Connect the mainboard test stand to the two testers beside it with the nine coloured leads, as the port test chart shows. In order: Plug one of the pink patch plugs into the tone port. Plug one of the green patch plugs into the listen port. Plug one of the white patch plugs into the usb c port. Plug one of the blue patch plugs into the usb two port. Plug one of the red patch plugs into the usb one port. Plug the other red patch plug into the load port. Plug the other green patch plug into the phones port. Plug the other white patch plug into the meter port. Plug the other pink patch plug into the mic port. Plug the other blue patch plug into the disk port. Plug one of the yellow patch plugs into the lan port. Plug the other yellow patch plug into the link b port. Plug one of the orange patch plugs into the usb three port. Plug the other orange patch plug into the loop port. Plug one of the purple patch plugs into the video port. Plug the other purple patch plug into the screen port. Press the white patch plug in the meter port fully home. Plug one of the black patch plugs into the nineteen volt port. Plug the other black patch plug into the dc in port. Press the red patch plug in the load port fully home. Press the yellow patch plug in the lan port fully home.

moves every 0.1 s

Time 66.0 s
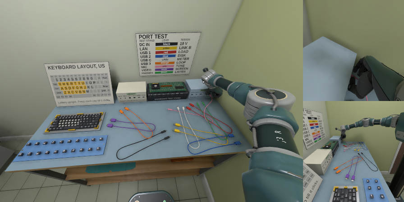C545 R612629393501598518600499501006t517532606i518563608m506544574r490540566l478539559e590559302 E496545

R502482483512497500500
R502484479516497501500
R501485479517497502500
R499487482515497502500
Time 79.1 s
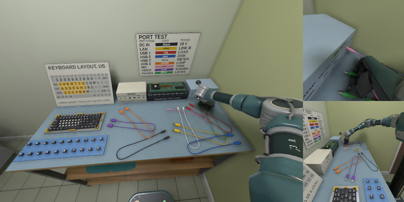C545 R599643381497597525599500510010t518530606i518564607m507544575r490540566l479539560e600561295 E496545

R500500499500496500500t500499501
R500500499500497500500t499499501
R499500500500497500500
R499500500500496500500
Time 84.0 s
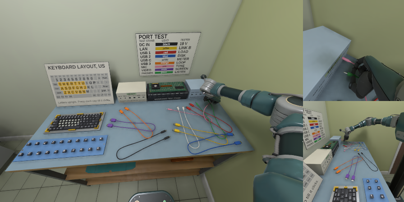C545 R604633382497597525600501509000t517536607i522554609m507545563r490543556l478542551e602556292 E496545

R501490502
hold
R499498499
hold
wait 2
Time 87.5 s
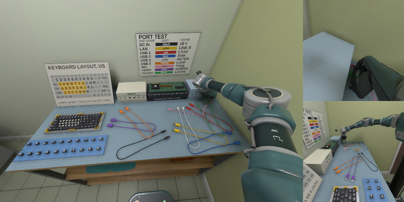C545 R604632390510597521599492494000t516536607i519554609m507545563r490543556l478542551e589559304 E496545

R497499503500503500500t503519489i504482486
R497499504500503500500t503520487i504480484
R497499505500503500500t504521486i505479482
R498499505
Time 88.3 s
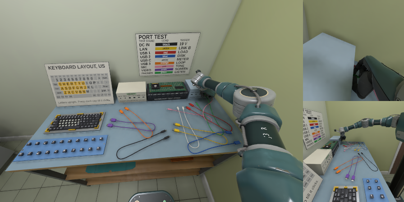C545 R604632394511597520599491488000t513537606i519554609m507545563r490543556l478542551e583561308 E496545

hold
Rt507520488
hold
hold
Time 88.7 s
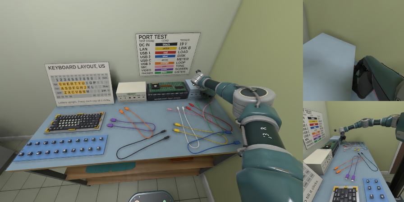C545 R604632394511597520599491488000t513537606i519554609m507545563r490543556l478542551e583561308 E496545

hold
hold
hold
hold
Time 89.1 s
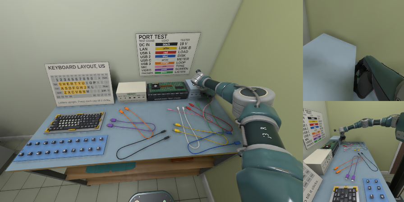C545 R604632394511597521599491488000t513537606i519554609m507545563r490543556l478542551e583561308 E496545

hold
R496499503500500500500
R497500504
hold
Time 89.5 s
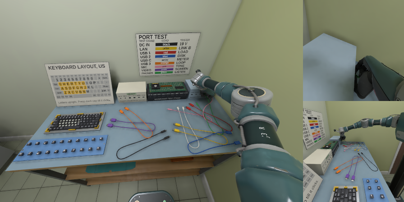C545 R604632394511597520599491488000t513537606i519554609m507545563r490543556l478542551e582561309 E496545

R496500504500500500500
hold
hold
R497500501500498501500
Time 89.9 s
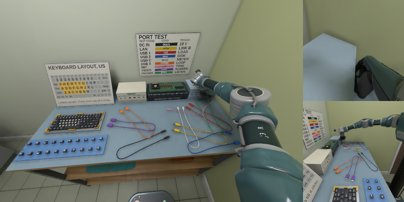C545 R604632395511597520599491487000t513537606i519554609m507545563r490543556l478542551e581562309 E496545

R498500500500496501500
R499500498500495500500
R499499497500495500500
hold
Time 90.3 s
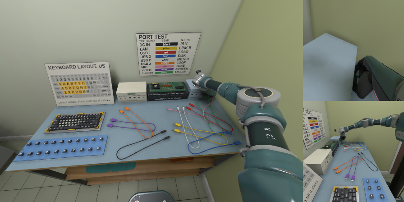C545 R604632393509597521599492493000t514537606i519554609m507545563r490543556l478542551e585560306 E496545

hold
hold
Rt504510495i503488492
R498499500t499500500i500499500
Rt500499500i500501500
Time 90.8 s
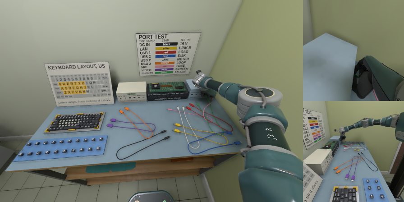C545 R604632393509597521599492493000t514536606i519554609m507545563r490543556l478542551e585560306 E496545

R498499500t500498500i500502500
R498494499t501498500i500502500
R499487497501499500500t500497500i500502500
R500481490506496501500t501495500i499507499m500499504r500498504l500499503
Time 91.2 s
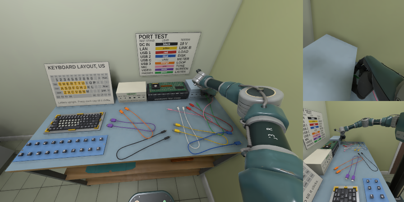C545 R604630393509597521600492494002t514534606i518557609m507545563r490543556l478542551e586559305 E496545

R501481482511494502500t502497500m500498507r500499504
R503483477514493503500t503499500i500504499m500498507r500498507l501498506
R502485478515492504500i500500499m500500506l500499504
R500487481512493505500m499501505r500500503l500500503
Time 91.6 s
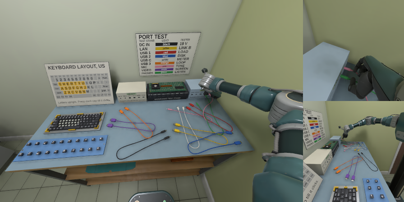C545 R604623388504593536600496501007t516531606i518563608m507543570r490541562l478540556e603554292 E496545

R499489486509495504500r500500502l500500502
R498494492505497502500m500500502r500500502
hold
R499499499r500500501l501500501
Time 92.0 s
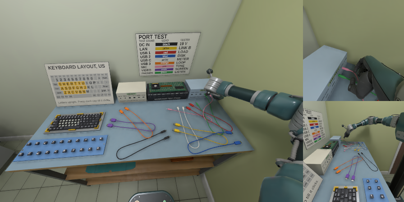C545 R604620384497588547600500508006t517532606i518563608m506543574r490541565l478539558e609553285 E496545

Rr500500501
hold
R500499498501500500500
hold
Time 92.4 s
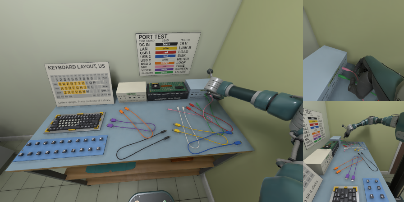C545 R604620383497588547600500508006t517532606i518562608m506543574r490541566l479539559e609553284 E496545

R499499499
hold
hold
hold
R499500499
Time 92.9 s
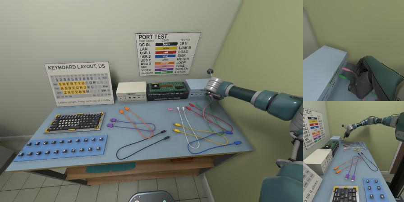C545 R604620384497588547600500508006t517532606i518562608m506543574r490541566l479539559e609553284 E496545

hold
hold
hold
R490499496499500500500t501497500i500503500
R480499493
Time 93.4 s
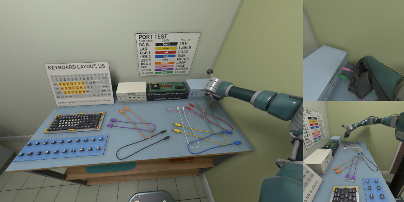C545 R603620383497588547600500508007t517531606i518563608m506543574r490541566l479539559e609553285 E496545

R466500489499500500500
R458501485499500500500e493498509
R450502482498500500500e490496512
R445502481498500500500
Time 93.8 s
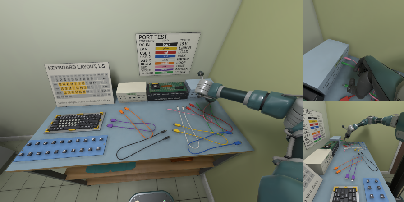C545 R587621378496589545600500508011t518529606i518565608m506543574r490541566l479539559e606552288 E496545

R443502480498500500500
R443502480498500500500
R443503480497500500500
R444502481497500500500
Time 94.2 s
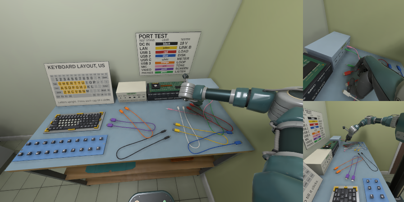C545 R567621371497590543600500508011t518529606i518565608m506543574r490541566l479539559e599552296 E496545

R448502482
R454503484498500500500
R469507489
R483510494
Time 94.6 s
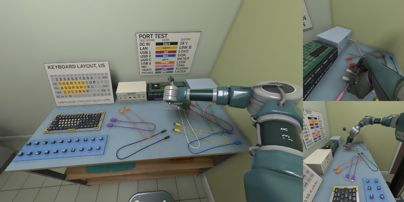C545 R546623364497591541600500508011t518529606i518565608m506543574r490541566l479539559e589553304 E496545

R494508497
hold
hold
hold
hold
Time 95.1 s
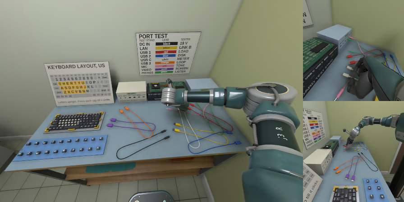C545 R545625363497591540600500508011t518529606i518565608m506543574r490541566l479539559e588555304 E496545

R501507503500499500500t500501500i500499499
R504516507500498500500t500505499i501495498m500500498r500500499l500500499
R506523511500497500500t500501500i500499500m499500500r500499500l500499500
R507525513500497500500t500505499i500496499m500500498r500500498l500500499
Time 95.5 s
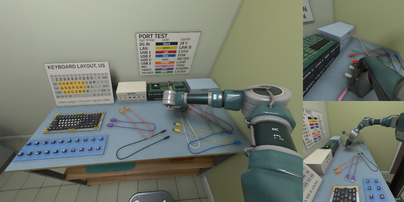C545 R547632367495592540599500511007t518531606i518563607m506543573r490540566l479539559e588557305 E496545

R506526511t499499501i499501501m500500501r500500501l500500501e496509502
R504524507501499500500
R501519503501499500500t500497501
R500514499
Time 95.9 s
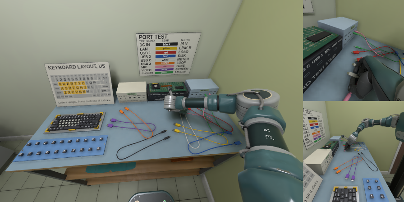C545 R548642370495591540599500512008t517531606i518563607m506543574r490540566l479539560e586562306 E496545

R499506499
hold
hold
Ri500502502
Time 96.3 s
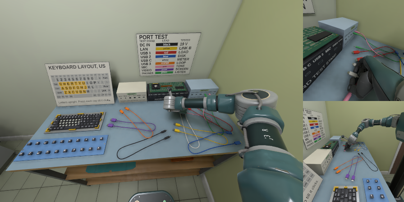C545 R548642370496591541599499512008t518530606i518562606m506543574r490540566l479539560e586562306 E496545

hold
hold
Ri499503502
Ri499503503
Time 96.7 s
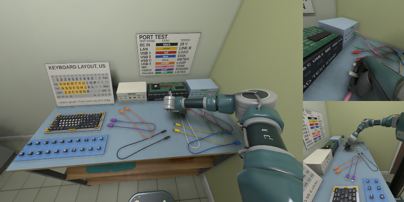C545 R548642370496591541599499512008t518530606i518562607m506543574r490540566l479539560e586563307 E496545

hold
R501505498499500501500i499503503
R501505499498500501500
R501505499496500501500i498503502
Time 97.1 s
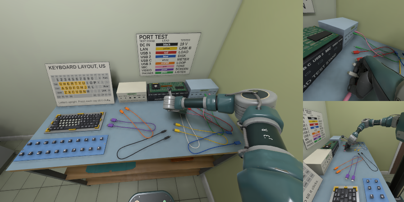C545 R548642370496592540599499512008t518530606i518562608m506543574r490540566l479539560e585562307 E496545

R500505499495500501500
R500505498495500501500i499504501
R501505498496500501500i499504501
R501505498496500501500
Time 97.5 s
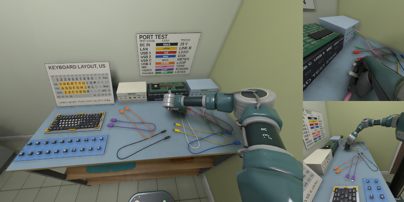C545 R548642370497594535599499512008t518530606i518563608m506543574r490540566l479539560e585562307 E496545

R501505498496500501500
R500505498495500501500
R500505498495500501500
R500505498495500501500
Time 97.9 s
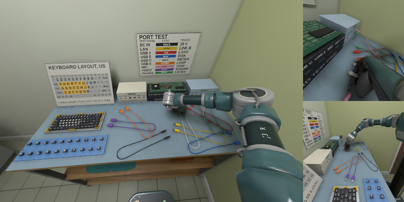C545 R548642370497596529599499513008t518530606i518563608m506543574r490540566l479539560e584562308 E496545

R501505498496500501500
R501505498496500501500
hold
hold
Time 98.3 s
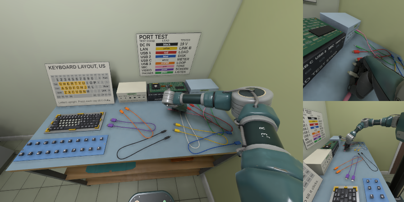C545 R548642370498597526599499513008t518530606i518563608m506543574r490540566l479539560e583561308 E496545

hold
R501504497501501502500
R501502497502501502500
R501501497503500502500i499503502
R501500497504500501500
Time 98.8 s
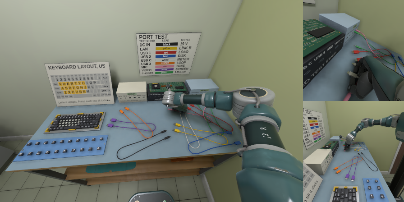C545 R549642370497596528599499512009t518530606i518564608m506543574r490540566l479539560e584561307 E496545

R501499497504500501500i499502502
R501499497504500501500
R500499497504500501500i499501500
R499499498503500501500i499500499
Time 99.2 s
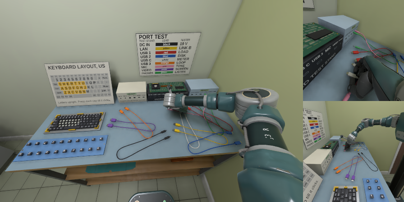C545 R549641369496594534599499513010t518530606i517566610m506543574r490540566l479539560e585561306 E496545

R499499498503500501500i500499499
R499500499503501501500
R499501499503500501500i500498499
R499501499503500500500
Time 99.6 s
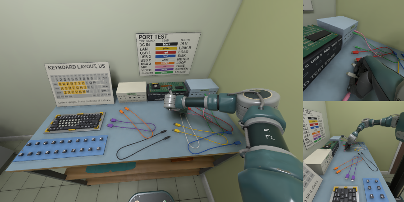C545 R549641369495592538599500512010t518530607i517565609m506543574r490540566l479539560e586562306 E496545

R500504499503500500500i500498499
R499506499
R499506499
hold
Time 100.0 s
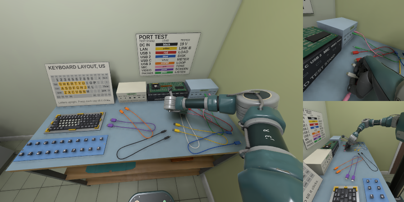C545 R549642370496591541599499512009t518530607i518564607m506543574r490540566l479539560e586562306 E496545

hold
R498504499t500501499
R498502499t500506498i501495499m500500498r500500498l500500499
Rt501511496i502490496m500500497r500500497l501500497
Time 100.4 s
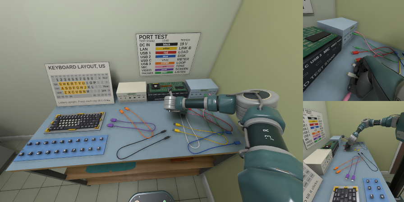C545 R549642370496591540599499512007t518532606i518563607m506543573r490540566l479539559e586562306 E496545

R497503499t501513494i502487494m500500497r500500497
Rt501509496i501492496m500500497r500500497l501501497
R497503498t499496502i499504503m500500502r500500502l500500502
R498504498t499495502m500500502r500500502l500500502
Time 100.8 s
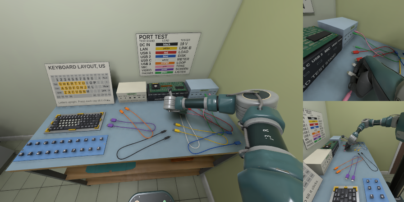C545 R548642369496591540599499512001t518536605i518559606m506543570r490540563l479540557e586562306 E496545

R497505498t499494502i499505503m500500502l500499502
Rt500498501m500500502r500500501l500500501
Rr500500501l500500501
Rt500500499i499504502
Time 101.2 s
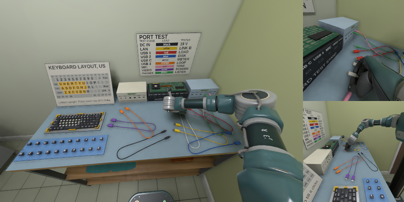C545 R548642369495591541599499513006t517531607i518561607m506543573r490540565l479539559e586563306 E496545

Rt500500499
hold
R501504499
Ri498504502
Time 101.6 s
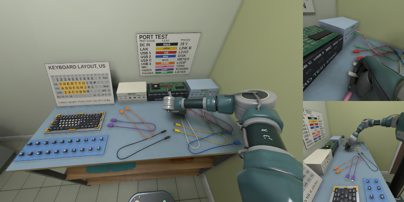C545 R547642370496591541599499513006t517532606i518561608m506543574r490540566l479539559e585563306 E496545

hold
hold
hold
R501503498500503501500t500502500i499501501
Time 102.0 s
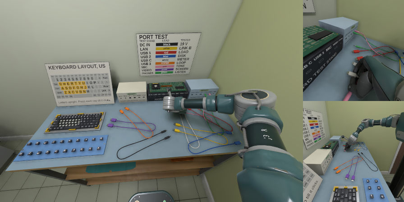C545 R547642370496591541599499513006t517532606i518562608m506543574r490540566l479539559e585563306 E496545

R501502498500505501500t500502499i500498499
R501503498499506501500t501506498i501495498m500500498r500500498l500500498
R501502498499505501500t501509496i502492496m500500497r500500497l501500497
R500502498500503500500t500500501i500503502m500500501r500500501l500500501
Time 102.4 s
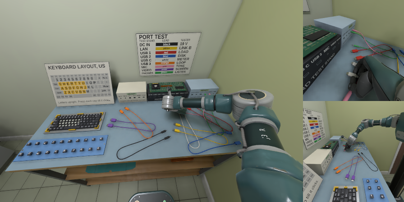C545 R548643369498591540600500506001t518534605i519558606m506543572r490540564l479539558e584563307 E496545

R500502499i499504502l500500502
R500502499500501500500t499498501
Ri498504502
Rt499499501
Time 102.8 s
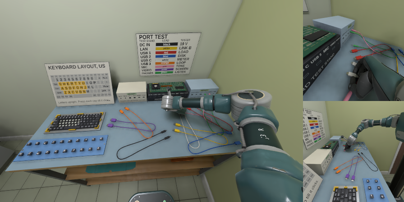C545 R548643369499591541600499505003t517533606i519559607m506543574r490540566l479539559e583564307 E496545

hold
Ri499504502
hold
Rt500502500i500499501
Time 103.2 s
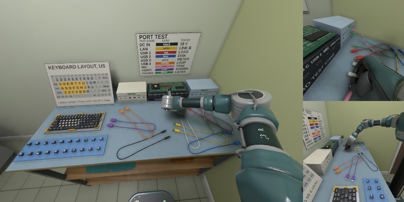C545 R547643369499591541600499505003t517533607i518559608m506543574r490540566l479539559e583564307 E496545

R500501499t500505500i500496500
Rt500502500i500501500
Rt500503498i500497498m500501499r500500499
Rt500506497i501494497m500500497r500500497l500500498
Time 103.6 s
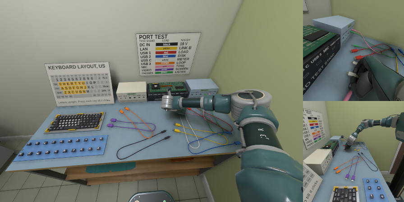C545 R547643369498591540600500505002t518534607i518559608m506543574r490540566l479539559e583564307 E496545

Rt501508496i502492496l501500497
Rm500500497r500500497
Rm500500497r500500497l501501497
R499499499m500500497r500500497
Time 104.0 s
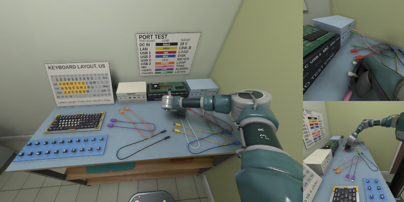C545 R547643369498591540600500504001t518535606i519558608m507543570r490540562l479540556e583564307 E496545

R500493500m500500497r500500497l500500498
R500485500t500507497i500494497m500500497r500500497l500500498
R499472499t500504498i500496498m500500497l500500498
R496464498t500503498i500497498r499501498l500501498
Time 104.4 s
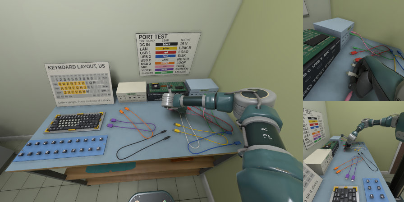C545 R548639369498591540600500504000t518535606i519558608m507543566r491540559l479540553e584561306 E496545

R486461496500499500500m500501498
R474467495500498500500t500503499m500501499r499502500
R465483500500497500500t500504499m500501500
R465501508500497500500t500503499r500501500
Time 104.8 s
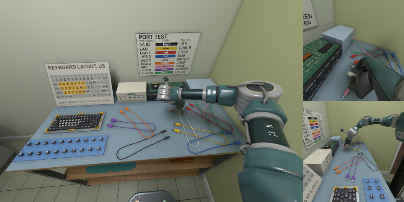C545 R539625369497591541600500507001t518535606i518558608m507544564r490542558l479541552e581556309 E496545

R476511515
R490512516
R498507510t501504498i501496498
R500502503t501503499i501496499l500500501
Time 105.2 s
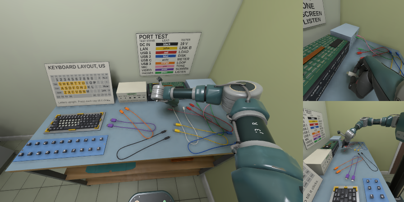C545 R533629374497592540600500508001t517535606i518558608m507545565r490542558l479541552e575558312 E496545

hold
Rt500503499
hold
hold
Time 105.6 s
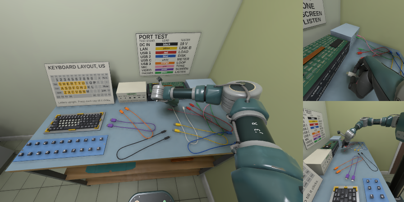C545 R533629374496591540600500508001t517535606i519558608m507545565r490542558l478541553e574558312 E496545

hold
R499500504501502498500t501504498i500496498
R498502510501505497500l500500499
R497503516501506496500
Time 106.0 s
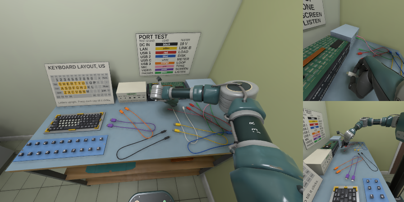C545 R533630377500591541600498505001t518535606i518558608m507545565r490542558l478541553e571559313 E496545

R497504518501505497500m500500499r500501499
R498504517501503498500
R499504514
R499502508
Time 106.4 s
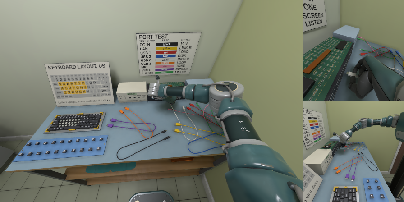C545 R532631383504591542600495500001t518535606i518558608m507545564r490543557l478541552e565561315 E496545

hold
hold
hold
hold
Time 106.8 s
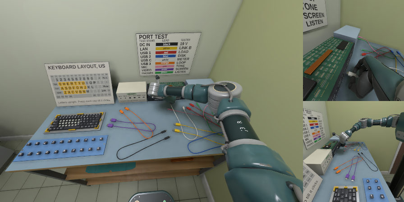C545 R532632384504591542600495500001t518535606i518558608m507545564r490543557l478541552e564561315 E496545

hold
hold
hold
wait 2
R498498502
